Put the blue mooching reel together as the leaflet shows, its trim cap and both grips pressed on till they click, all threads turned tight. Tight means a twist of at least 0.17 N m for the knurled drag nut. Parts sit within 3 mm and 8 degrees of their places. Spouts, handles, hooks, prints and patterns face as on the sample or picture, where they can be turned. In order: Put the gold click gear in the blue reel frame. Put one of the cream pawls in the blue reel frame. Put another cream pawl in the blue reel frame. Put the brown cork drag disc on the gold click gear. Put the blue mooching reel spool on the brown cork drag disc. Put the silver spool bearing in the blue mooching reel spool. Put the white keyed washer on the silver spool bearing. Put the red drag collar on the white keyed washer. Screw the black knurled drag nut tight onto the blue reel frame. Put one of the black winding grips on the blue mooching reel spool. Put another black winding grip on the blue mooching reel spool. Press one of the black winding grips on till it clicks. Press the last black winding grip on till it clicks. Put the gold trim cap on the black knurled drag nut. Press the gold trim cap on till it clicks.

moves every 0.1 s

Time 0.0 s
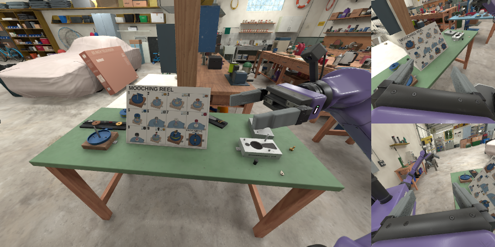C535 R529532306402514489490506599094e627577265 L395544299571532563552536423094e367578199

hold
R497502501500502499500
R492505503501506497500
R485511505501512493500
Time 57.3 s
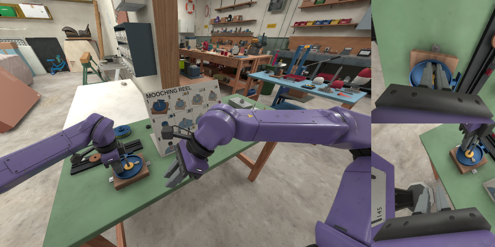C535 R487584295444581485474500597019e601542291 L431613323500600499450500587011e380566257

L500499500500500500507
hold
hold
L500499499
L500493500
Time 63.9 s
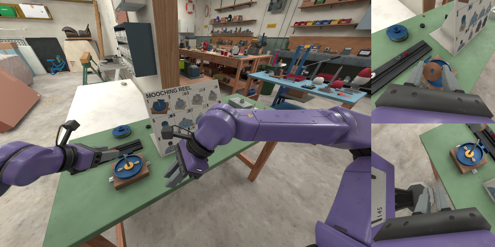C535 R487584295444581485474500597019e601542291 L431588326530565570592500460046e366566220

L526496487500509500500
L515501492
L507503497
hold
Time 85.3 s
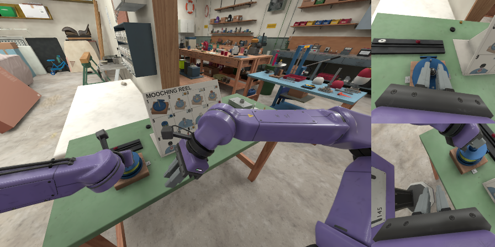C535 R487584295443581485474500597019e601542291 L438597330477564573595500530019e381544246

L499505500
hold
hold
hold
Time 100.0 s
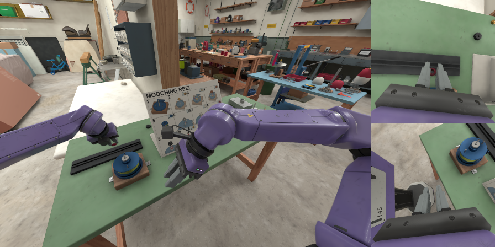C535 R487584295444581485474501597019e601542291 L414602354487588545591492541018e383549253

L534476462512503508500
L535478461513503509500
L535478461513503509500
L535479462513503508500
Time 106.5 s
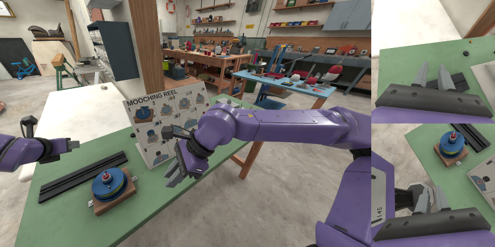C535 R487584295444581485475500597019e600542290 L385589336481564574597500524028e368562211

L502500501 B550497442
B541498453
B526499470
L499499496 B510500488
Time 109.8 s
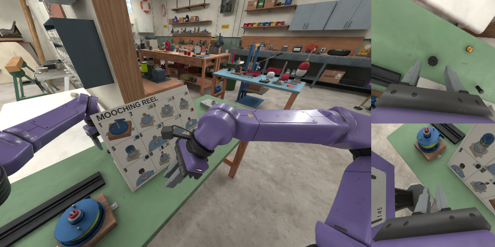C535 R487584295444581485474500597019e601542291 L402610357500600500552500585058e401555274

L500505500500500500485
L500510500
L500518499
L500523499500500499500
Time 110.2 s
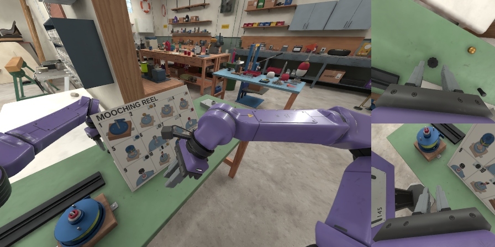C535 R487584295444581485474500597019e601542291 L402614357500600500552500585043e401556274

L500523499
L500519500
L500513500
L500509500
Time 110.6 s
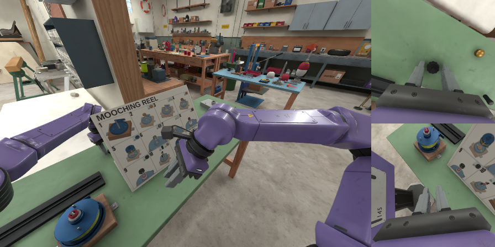C535 R487584295444581485474500597019e601542291 L402621357501600500552500586043e399559274

L500505500
L500503500
hold
hold
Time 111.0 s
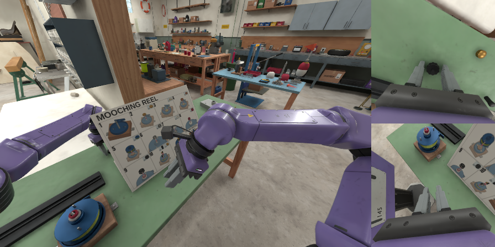C535 R487584295444581485474500597019e601542291 L402622357501600500552500586043e399559274

L500500499500500500478
hold
hold
hold
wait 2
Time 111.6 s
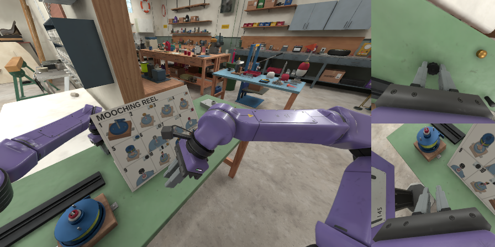C535 R487584295444581485474500597019e601542291 L402622357501600500552500586030e399559274

L500493500
L499486498500499500500
L496478492500496500500
L492474483500493500500
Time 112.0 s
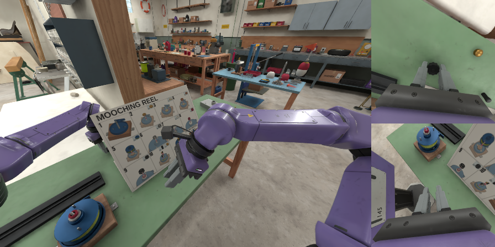C535 R487584295444581485474500597019e601542291 L401617356500600500550500587030e398557272

L487472469500487500500
L485473457500481500500
L486476447500476500500
L490478442499474500500
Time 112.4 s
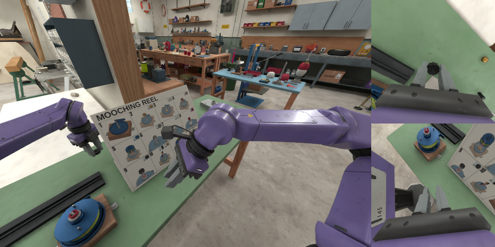C535 R487584295444581485474500597019e601542291 L397608341500600501529499596030e388550260

L495480440499472500500
L500481440499471499500
L505482441499470499500
L509482441499470499500
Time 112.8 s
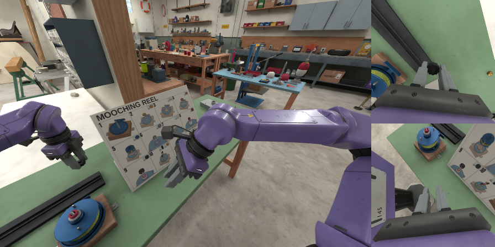C535 R487584295443581485474501597019e601542291 L397601320500600501494499600030e377547240

L515483442498470500500
L520483443498470500500
L525483445498470500500
L529484447499470500500
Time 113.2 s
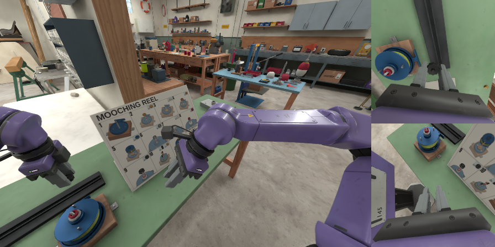C535 R487584295444581485474501597019e601542291 L402596303500600501463499593030e372550225

L533485450499471500500
L537486453499472499500
L538488459499475499500
L536491466499479499500
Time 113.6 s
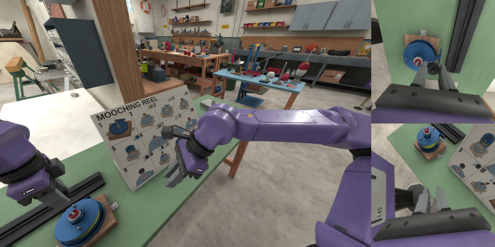C535 R487584295444581485474500597019e601542291 L414591287500600501435499576030e370552217

L529495476499484500500
L522499484499489500500
L513502492
L506503496
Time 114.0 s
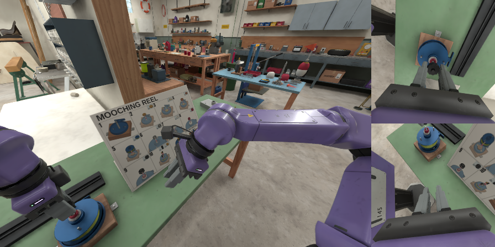C535 R487584295444581485474500597019e601542291 L423590280499600501424499564030e370551217

L502503499500499499500
hold
hold
hold
L499502499500493500500
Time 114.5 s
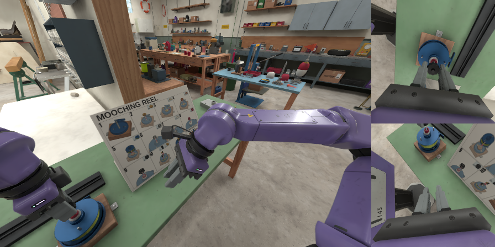C535 R487584295444581485474500597019e601542291 L423591279500600501423500564030e370552216

L498504499499486500500
L498507498499480500500
L498509499499479500500
L499509499500479500500
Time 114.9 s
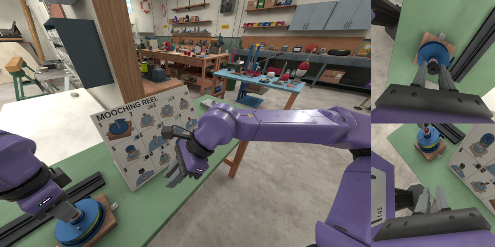C535 R487584295444581485474500597019e601542291 L423592279500600500414500550030e369553216

L500509500500481500500
L500507500500487500500
L500505500
L500503500500498500500
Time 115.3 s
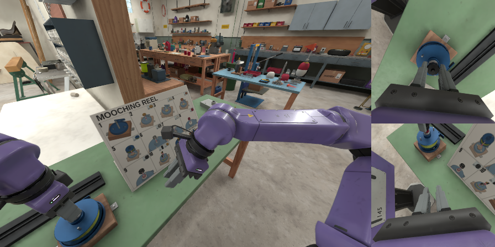C535 R487584295443581485474500597019e601542291 L423595279500600500405500531030e369555216

hold
hold
hold
L499501500500519500500
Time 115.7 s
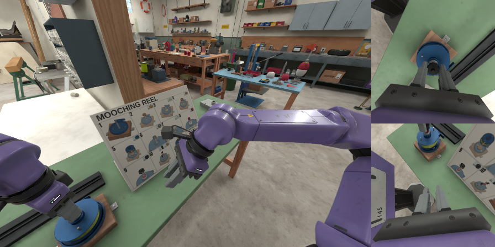C535 R487584295444581485474500597019e601542291 L423595279500600500405500531030e369555216

L499501500500538500500
L499501500500557500500
L500501500500567500500
L500501500500572500500
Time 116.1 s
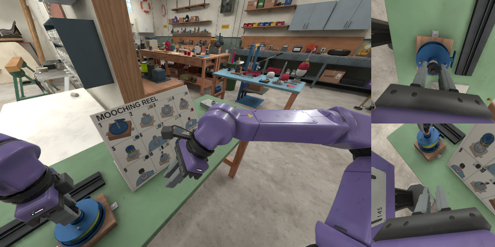C535 R487584295444581485474500597019e601542291 L422595279500600500444500583030e369554216

L500501500500574500500
L500501499500575500500
L500501499500575500500
L501501499500575500500
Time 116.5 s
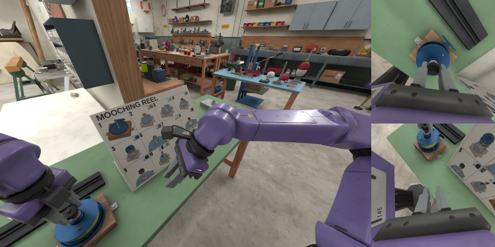C535 R487584295444581485474500597019e601542291 L422595279500600500530500596030e369553215

L501501499500574500500
L501501499500574500500
L501501498500575500500
L501501498500575500500e499504501
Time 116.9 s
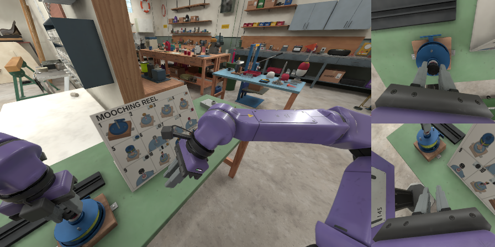C535 R487584295444581485474500597019e601542291 L423595279500600500593500537030e370552215

L500501498500575500500
L500501498500574500500
L500501498500574500500e498503500
L500501498500575500500
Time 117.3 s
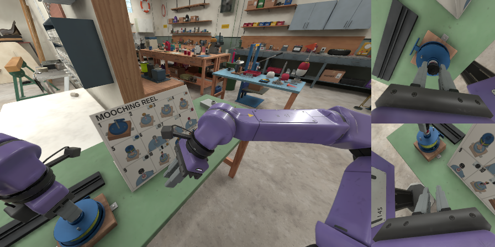C535 R487584295443581485474500597019e600541291 L423595279500600501592500462030e369553216

L500501497500575500500
L499501497500575500500
L499502498500574500500
L499502498500574500500
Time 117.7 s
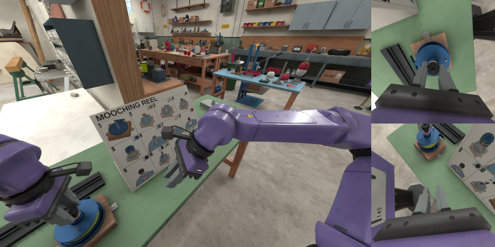C535 R487584295443581485474500597019e600542291 L423596279500600500517500401030e369554215

L499502498500574500500
L498502498500575500500e498506501
L498501498500575500500
L498501499500575500500
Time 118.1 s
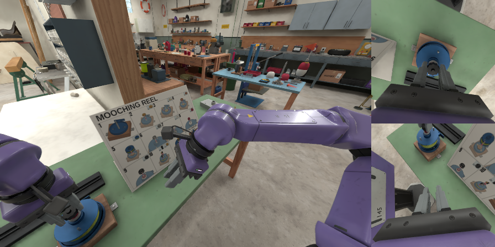C535 R487584295443581485474500597019e600542291 L423596279500600500443500418030e369554216

L498501499500572500500
L498501499500558500500
L499501499500540500500
L499501499500515499500
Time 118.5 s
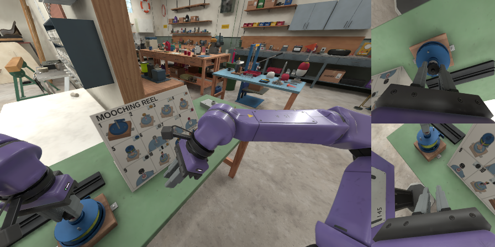C535 R487584295443581485474500597019e600542291 L423596279500600500403500476030e369553216

L499501500500493499510
L499501500500467500500
L499501500500448500500
L500500500500436500500
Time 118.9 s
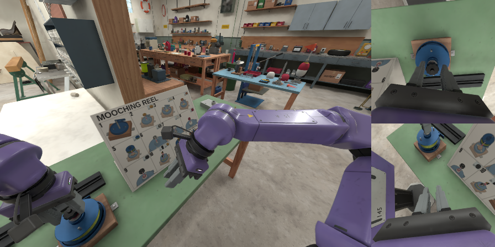C535 R487584295444581485474500597019e601542291 L423596279500600500418500443040e369554216

L501500500500432500500
L501500500500431500500
L500500500500431500500
L500500500500432500500
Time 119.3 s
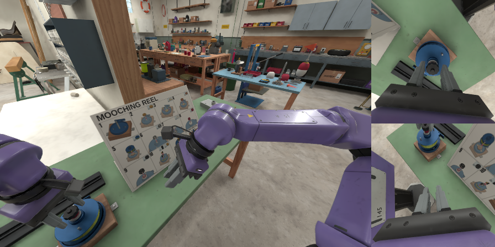C535 R487584295444581485474500597019e601542291 L423596279500600500488500401040e369554216

L500500500500432500500
L500500500500432500500
L500500500500431500500e498506501
L500500500500431500500
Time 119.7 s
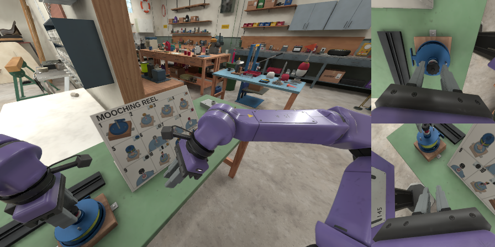C535 R487584295444581485474500597019e601541291 L423596279500600500565500424040e369555216

L500500500500431500500
L500500500500432501500
L500500499500432501500
L500500499500432501500
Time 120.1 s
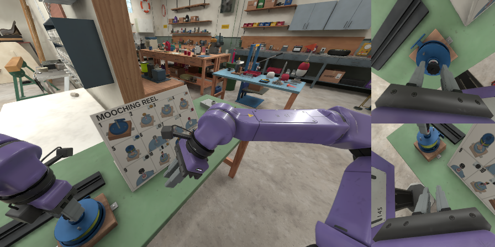C535 R487584295444581485474500597019e601542291 L423596279500600500599500486040e369556217

L500500500500431500500
L500500500500431500500
L500500500500432500500
L500500500500432500500
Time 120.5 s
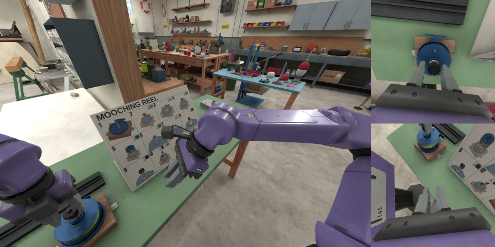C535 R487584295444581485474500597019e601542291 L423596279500600500577500564040e368556217

L500500500500432500500
L500500500500431500500
L500500500500431500500
L501500500500431500500
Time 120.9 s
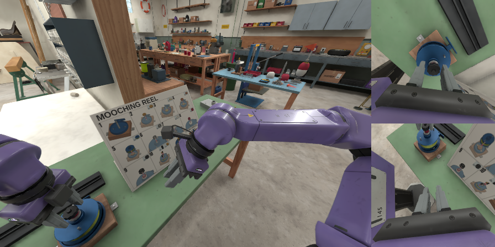C535 R487584295444581485474500597019e601542291 L423596279500600500494500600040e368557217

L501500500500432500500
L500500500500432500500
L500500500499433500500
L500500500499437500500
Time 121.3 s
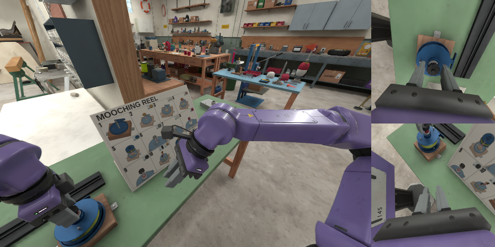C535 R487584295444581485474500597019e601542291 L423596279500600500423500564040e368557217

L500500500500446500500
L500500500500464500500
hold
hold
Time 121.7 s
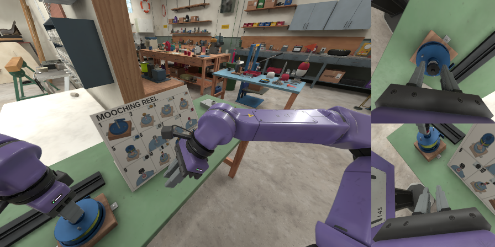C535 R487584295444581485474500597019e601542291 L423596279500600500404500528040e368557218

hold
hold
L500500500500517500481
L500500500500535500500
L500500500500553500500
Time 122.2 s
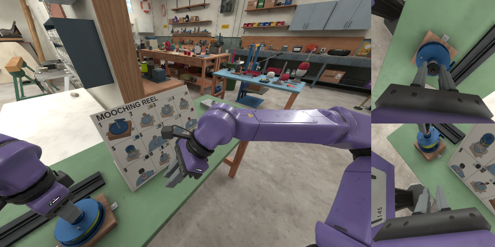C535 R487584295444581485474500597019e601542291 L423596279500600500410500544030e368557218

L500500500500562500500
L500500500500567500500
L500500499500568500500e499501499
L501500499501569500500
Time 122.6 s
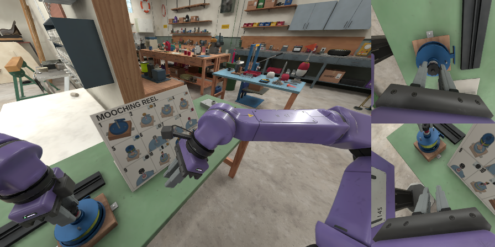C535 R487584295444581485474500597019e601542291 L423596279500600499466500594030e368556217

L501500499500569500500
L501500499500569500500
L501500499500568499500
L501500498500568499500
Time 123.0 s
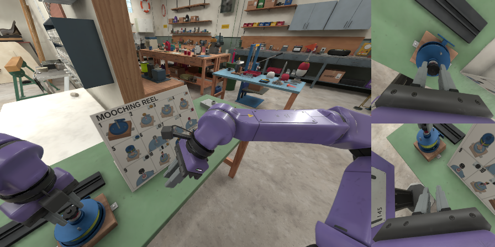C535 R487584295444581485474500597019e601542291 L423596279499600500547501588030e369556217

L501500498500568499500
L501500498500569499500
L500500498500569499500
L500500498500569499500
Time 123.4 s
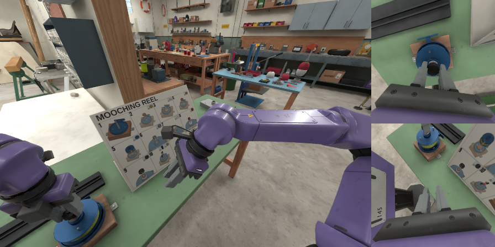C535 R487584295444581485474501597019e601542291 L423596279499600500594501535030e369555217

L500500497500568499500
L500500497500568499500
L499500497499568499500
L499500497499569500500
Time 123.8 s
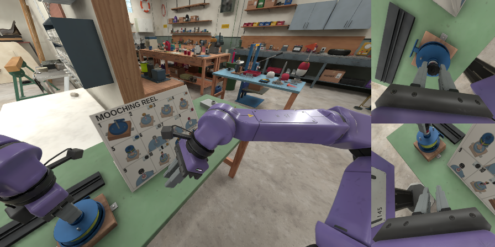C535 R487584295443581485474501597019e600542290 L423596279500600501584501446030e369555216

L499500498499569500500
L499500498499569500500
L499500498499568500500
L498500498499568500500e500501501
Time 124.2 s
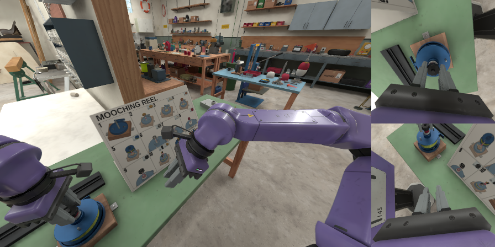C535 R487584295443581485474500597019e600542291 L423596279500600501526501403030e369554216

L498500498499568500500
L498500498499569501500
L498500499499569501500
L498500499500568501500
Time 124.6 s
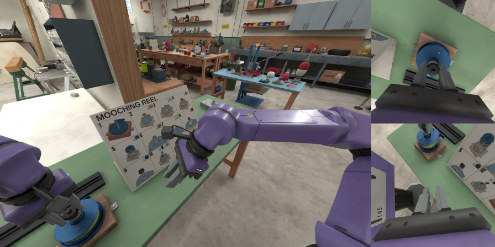C535 R487584295443581485474500597019e600542291 L423596279501600501438501422030e369555215

L498500499500566501500
L499500499500553501500
L499500500500537501500
L499500500500512501500
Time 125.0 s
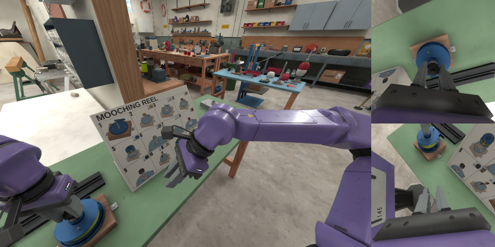C535 R487584295444581485474500597019e601542291 L423596279501600500404501473030e369554215

L499500500500491501510
L499500500500466501500
L500500500500447501500
L500499500500436500500
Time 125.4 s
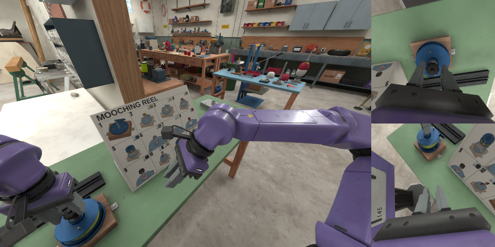C535 R487584295444581485474500597019e601542291 L423596279500600500413500451040e369554216

L500499500500432500500
L500500500500431500500
L500500500500431500500
L500500500500431500500
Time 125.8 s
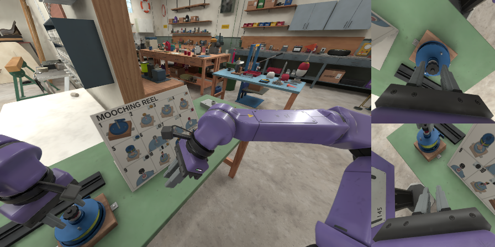C535 R487584295444581485474500597019e601542291 L423596279500600500478500403040e369554216

L500500499500432500500
L500500499500432500500
L500500500500432500500
L500500500500431500500e499505503
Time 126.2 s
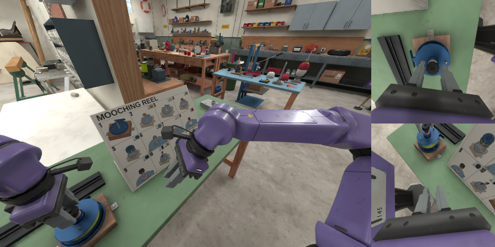C535 R487584295444581485474500597019e601542291 L423596279500600500557500418040e369555216

L500500500500431500500
L500500500500431500500
L500500500500431500500
L500500500500432500500
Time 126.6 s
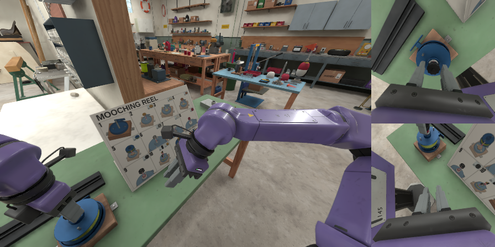C535 R487584295444581485474500597019e601541291 L423596279500600500599500487040e369556217

L500500500500432500500
L500500500500432500500
L500500500500431500500
L500500500500431500500
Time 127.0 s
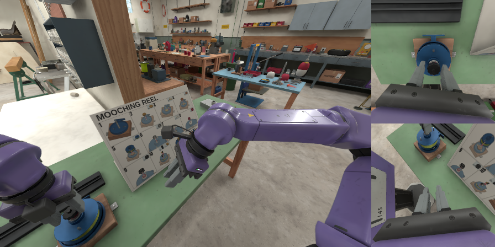C535 R487584295444581485474500597019e601541291 L423596279500600500577500564040e368556217

L501500500500431500500
L501500500500432500500
L500500500500432500500
L500500500500431500500
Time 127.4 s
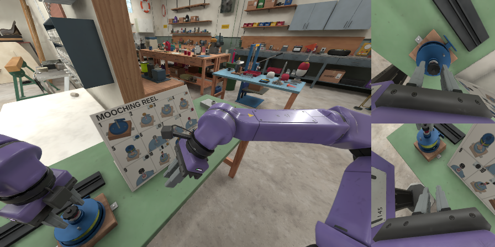C535 R487584295444581485474500597019e601541291 L423596279500600500504500600040e368557217

L500500500499431500500
L500500500499431500500
L500500500500433500500
L500500500500438500500
